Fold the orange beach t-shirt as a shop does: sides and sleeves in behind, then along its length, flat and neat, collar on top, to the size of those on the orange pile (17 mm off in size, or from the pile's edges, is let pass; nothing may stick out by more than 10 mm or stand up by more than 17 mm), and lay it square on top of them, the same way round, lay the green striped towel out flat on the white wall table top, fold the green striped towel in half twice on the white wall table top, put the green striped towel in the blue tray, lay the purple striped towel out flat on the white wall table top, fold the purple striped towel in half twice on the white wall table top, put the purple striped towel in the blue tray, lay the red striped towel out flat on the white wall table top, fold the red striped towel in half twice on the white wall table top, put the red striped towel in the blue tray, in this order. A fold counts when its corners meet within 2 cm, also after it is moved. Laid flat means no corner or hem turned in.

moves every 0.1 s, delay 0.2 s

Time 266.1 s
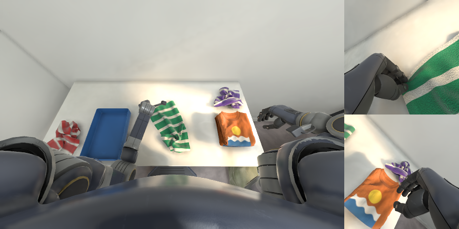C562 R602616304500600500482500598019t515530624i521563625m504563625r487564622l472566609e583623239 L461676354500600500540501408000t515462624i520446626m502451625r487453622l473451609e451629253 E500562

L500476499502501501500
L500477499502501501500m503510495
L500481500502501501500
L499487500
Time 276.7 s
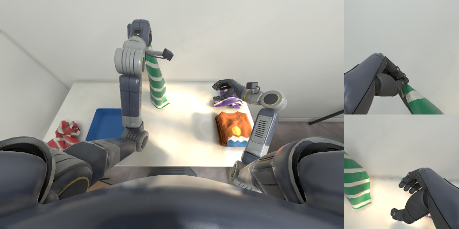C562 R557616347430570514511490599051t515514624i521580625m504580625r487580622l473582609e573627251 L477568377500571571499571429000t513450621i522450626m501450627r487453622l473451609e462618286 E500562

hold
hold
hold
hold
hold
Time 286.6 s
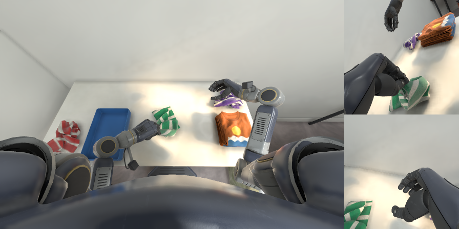C562 R552617345435576505497490599038t515520624i521574625m504574625r487574622l472575609e576626254 L483635298528593523427536443000t513450621i522450626m502451626r487453622l473451609e448612199 E500562

R481503494502487491500t500494502i500502501m500500501 L489506491499499502500
R482503494502487491500t500493502e511495508 L489507491
R482504494502487492500e511494508 L489507491499499501500
R481504494502487493500m500501500 L489506492498499502500
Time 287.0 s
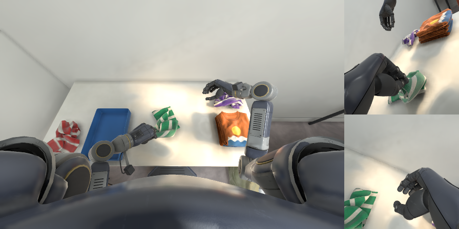C562 R545618343445584495476490597028t515527624i521569625m504571625r487573622l472575609e580624257 L478638294526594521427534441000t513450621i522450626m502451626r487453622l473451609e449607195 E500562

R481504494503487493500 L490506492
R482505494504487493500 L490506492499499501500
R482506493504487493500 L490506492499499501500
R481507493504487493500 L490507493
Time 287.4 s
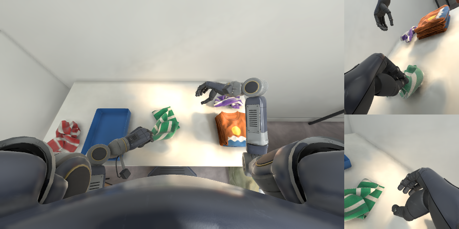C562 R537621340457590489456490589035t515522625i521572626m504572625r487573622l472575609e584622261 L474641291524595520427531439000t513450621i522450626m502451626r487453622l473451609e449604192 E500562

R481507493504487493500 L490507493499500501500
R481508493505487494500 L490507493499499502500
R481509493505486494500 L490507493499499502500
R482510493505486494500 L490507493
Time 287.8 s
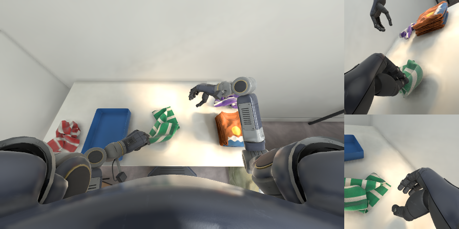C562 R530624338470594487438491578036t515522625i521572626m504572625r487573622l472575609e585621264 L469644288522596519427529438000t513450621i522450626m502451626r487453622l473451609e450602190 E500562

R482511493506487495500 L491507493499499501500
R482512493506487496500 L491508494
R481512493506487496500e501499505 L491507494499499501500
R483512494506487496500e501498505 L491507495
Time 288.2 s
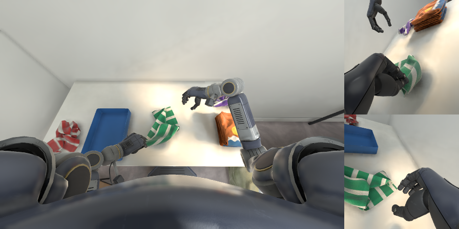C562 R522629335480597490423491563036t515522625i521572626m504572625r487573622l472575609e584621267 L465647285520596518427526437000t513450621i522450626m502451626r487453622l473451609e451600188 E500562

R486511494505489496500 L492507495499500501500
R489509495504492498500 L495505496499500501500
R492506496503494499500 L496503497
R495502498
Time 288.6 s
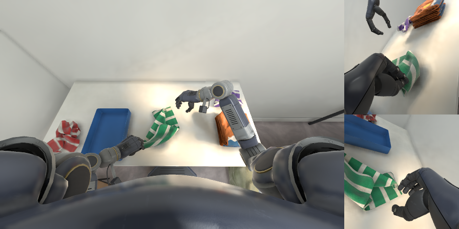C562 R516635333487599494412492547036t515522625i521572626m504572625r487573622l472575609e584620268 L462650283519597516427525436000t513450621i522450626m502451626r487453622l473451609e451599188 E500562

hold
R500500499500500500500 L500500499
hold
hold
hold
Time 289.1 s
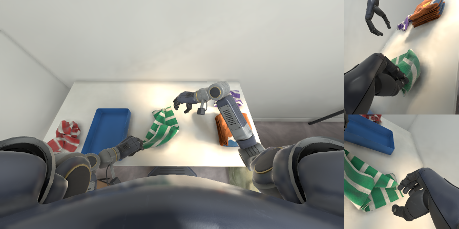C562 R514636333488599496410491543036t515522625i521572626m504572625r487573622l472575609e583620269 L461651283518597516427524436000t513450621i522450626m502451626r487453622l473451609e451599188 E500562

hold
L501500499
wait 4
R495500497500500499500
R488502496499500497500
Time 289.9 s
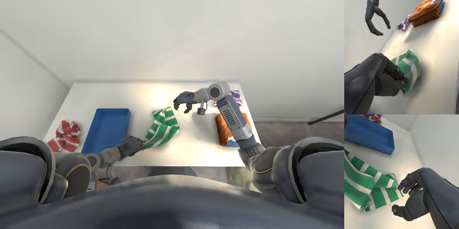C562 R514636333488599496410491543036t515522625i521572626m504572625r487573622l472575609e583620269 L461651283518597516427524436000t513450621i522450626m502451626r487453622l473451609e451599188 E500562

R481504494498500496500
R477506492497501495500
R474509491496501494500
R472511491496501493500
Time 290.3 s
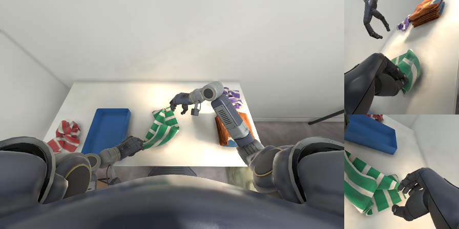C562 R508637331493600493410496544036t515522625i521572626m504572625r487573622l472575609e582620272 L461651283518597516427524436000t513450621i522450626m502451626r487453622l473451609e451599188 E500562

R472513491496500493500
R474514491497500494500
R476515491497500494500
R477516491496500494500e487494519
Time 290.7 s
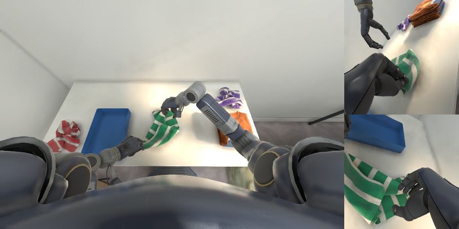C562 R497643327503599487411509544036t515522625i521572626m504572625r487573622l472575609e578618281 L461651283518597516427524436000t513450621i522450626m502451626r487453622l473451609e451599188 E500562

R477518492497499493500
R477520492497499493500
R478522492496499493500
R480524492496499493500
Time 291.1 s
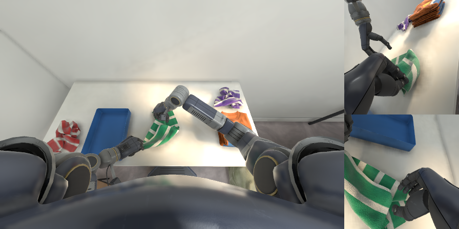C562 R487650323514597482412521543036t515522625i521572626m504572625r487573622l472575609e571615289 L461651283518597516427524436000t513450621i522450626m502451626r487453622l473451609e451599188 E500562

R485526493498500494500
R491526494498500496500
R497525495499499498500
R501523496500500499500
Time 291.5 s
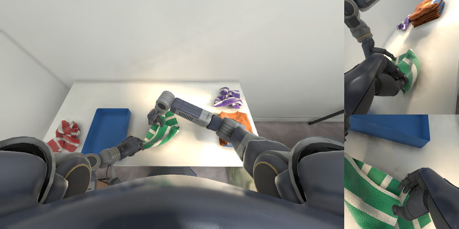C562 R479661320524594477414532541036t515522625i521572626m504572625r487573622l472575609e563613294 L461651283518597516427524436000t513450621i522450626m502451626r487453622l473451609e452599188 E500562

R503519498500500499500
R503514498
R502507499
hold
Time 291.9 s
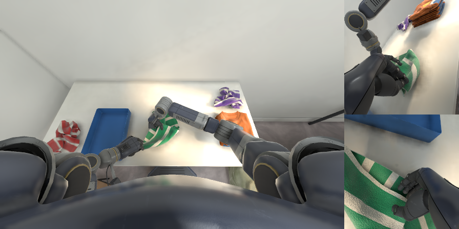C562 R479671319526593476415534540036t515522625i521572626m504572625r487573622l472575609e560615293 L461651283518597516427524436000t513450621i522450626m502451626r487453622l473451609e451599188 E500562

hold
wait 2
R502500498t500506500i500494500m500495500r500495500l500496500
R503500498r500494500l500495500
R503500497t500506500i500493500m500495500r500494500l500495500e504499500
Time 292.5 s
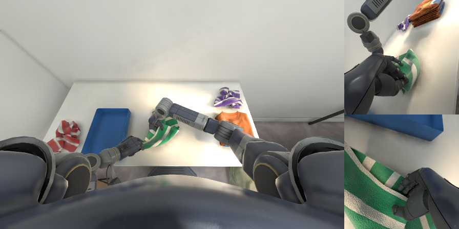C562 R480672319526593476415534540036t515522625i521572626m504572625r487573622l472575609e560615292 L461651283518597516427524436000t513450621i522450626m502451626r487453622l473451609e451599188 E500562

R503500497t500506500i500493500m500495500r500494500l500495500
R503500498i500493500m500495500r500494500l500495500
R503500498t500505500i500493500m500495500r500494500l500495500
R503500498t500505500i500493500m500494500r500494500l500495500
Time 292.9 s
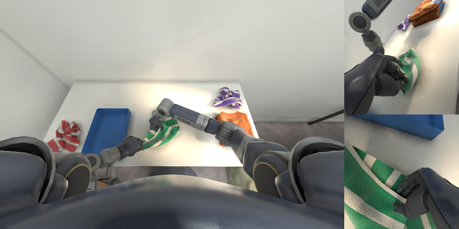C562 R481672319526593476415534540021t515529625i521564626m504566626r487566622l472569609e562615291 L461651283518597516427524436000t513450621i522450626m502451626r487453622l473451609e451599188 E500562

Rt500505500i500493500m500494500r500494500l500495500
Rt500506499i500492499m500494499r500494500l500495500
R500499499t499506499i500492498m500494499r500494499l500495500
Rt499506500m500495500r500494499l500495500
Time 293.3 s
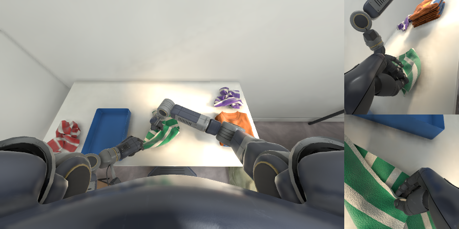C562 R482672318526593476415534540007t516535625i521555626m504558626r487558622l472562609e563616291 L461651283518597516427524436000t513450621i522450626m502451626r487453622l473451609e451599188 E500562

Ri500494498m500496500r500494500l500495500
Rt500501499m500495500r500495500l500495500
Ri499496499m500494500l500495500
Rt501507498i499498499m500499499r500498500l501495500
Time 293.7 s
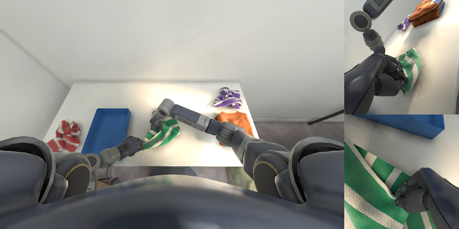C562 R482672318526593476415534540000t514537626i522552626m504553626r487551622l472556609e562616291 L461651283518597516427524436000t513450621i522450626m502451626r487453622l473451609e452599188 E500562

Rt502522493i499492496m501497497
Rt504535485i498485493m501494495
Rt506543478i498480490m501490495l500499500
Rm501490494
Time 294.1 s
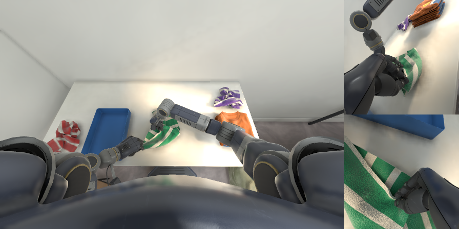C562 R482672318526593476415534540000t514536625i521550625m504551625r487547622l473550609e562616291 L461651283518597516427524436000t513450621i522450626m502451626r487453622l473451609e451599188 E500562

R502495499500501501500m501489494
R504490499501502502500i497479489
R507485498502503503500
R509481497503504503500
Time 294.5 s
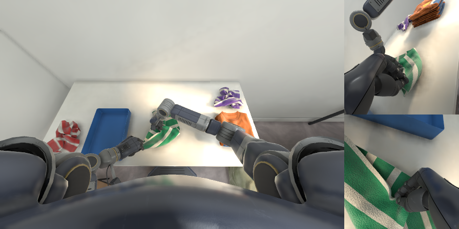C562 R482672318525594476415534540000t513541624i521550626m504552625r487547622l473549609e563616290 L461651283518597516427524436000t513450621i522450626m502451626r487453622l473451609e452599188 E500562

R510478498503504503500
R510478498503504503500
R508482499502503503500
R506487498501502502500
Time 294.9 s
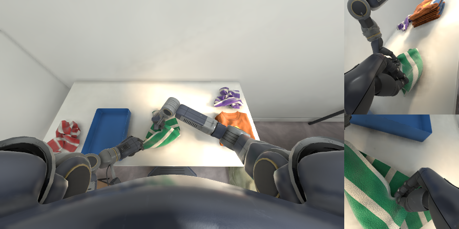C562 R485664318520596478416528546000t513541624i522550626m504552625r487547622l473549609e567618286 L461651283518597516427524436000t513450621i522450626m502451626r487453622l473451609e451599188 E500562

R503493499501502501500
R501498499
hold
hold
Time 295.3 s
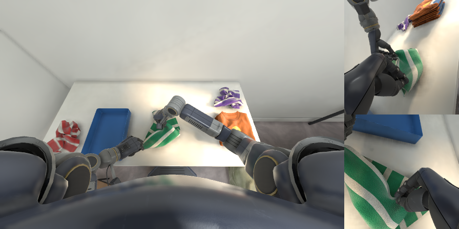C562 R488658318515597480417524550000t513541624i522550626m504552625r487547622l473549609e570619283 L461651283518597516427524436000t513450621i522450626m502451626r487453622l473451609e451599188 E500562

R503494500501501500500 L500496502
R507488501502502501500 L501492505500499500500
R511482502503504503500e509501494 L502488509501498500500
R514477504503506504500 L502484512501498499500
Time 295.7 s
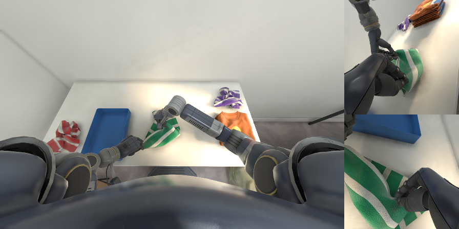C562 R488657318515597481417523551000t513541624i522550626m504552625r487547622l473549609e570619283 L461650284518597516428524435000t513450621i522450626m502451626r487453622l473451609e451600188 E500562

R516473505504507505500 L502482514501497499500
R517471505505507505500 L503480516502497499500
R517470506505507505500 L503479517502497499500
R517471507506507505500 L503478517502497498500
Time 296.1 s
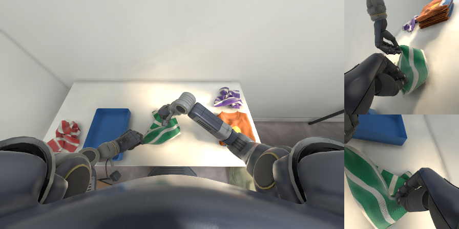C562 R494646320507599485421514560000t513541624i522550626m504552625r487547622l473549609e574620279 L462643290519597518430526433000t513450621i522450626m502451626r487453622l473451609e451603191 E500562

R516472507506507504500 L503478518502496498500
R515473506506507504500 L503478518502496498500
R515473507506507505500 L504478519502496498500
R515474508507508505500e506499494 L504477519503496498500
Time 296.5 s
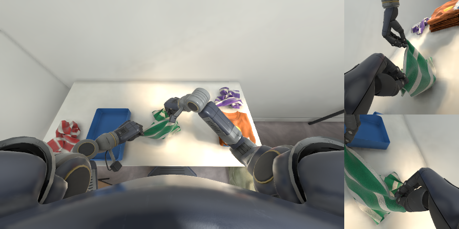C562 R501634324499600494427503569000t513542624i522550626m504553626r487547622l473549609e577621274 L463633298520596522435530430000t513450621i522450626m502451626r487453622l473451609e450610198 E500562

R515475508507508505500 L505476520504496497500
R514475508508507505500 L505476520504495497500
R513475509508507504500 L505476520504495497500
R514475510508507504500 L506475521504495497500
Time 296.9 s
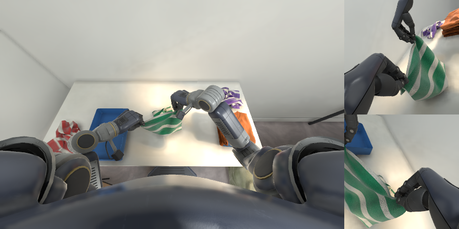C562 R507623328490599505436490576000t513542624i522550626m504553626r487547622l473549609e579622271 L465623307522594527440535428000t513450621i522450626m502451626r487453622l473451609e449618208 E500562

R513476510509507504500 L506475522505495497500
R513477510509507505500 L506475522505494497500
R512477510509507504500 L506476522505494497500
R511477511509507504500 L506476522505494497500
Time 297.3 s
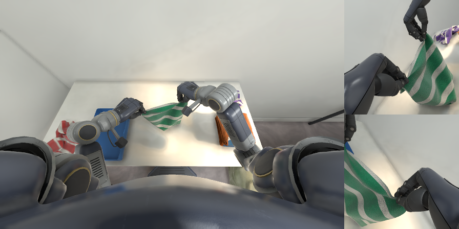C562 R513612334485597519446476580000t513542624i522550626m504553626r487547622l473549609e580622269 L468613317524591535448542426000t513450621i522450626m502451626r487453622l473451609e448625221 E500562

R510478512508506504500 L506477523505495497500
R510478512508506504500 L506477523506495497500
R509478513508506504500e506496506 L505478523506495497500
R509479513508505504500 L505478523505495497500
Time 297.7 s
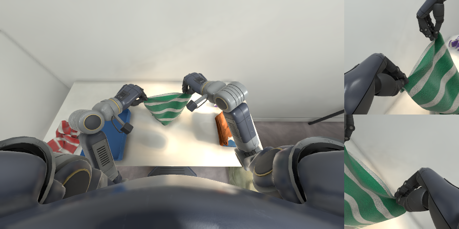C562 R518602340482593533456463581000t513542624i522550626m504553626r487547622l473549609e580622269 L471602328525587543456550425000t513450621i522450625m502452626r487453622l473451609e449629236 E500562

R509479514508505503500 L506478524505494498500
R508479515508506503500 L505479524505494498500
R507479516509505504500 L505479524505495498500
R507479517509505504500 L505479525505494498500
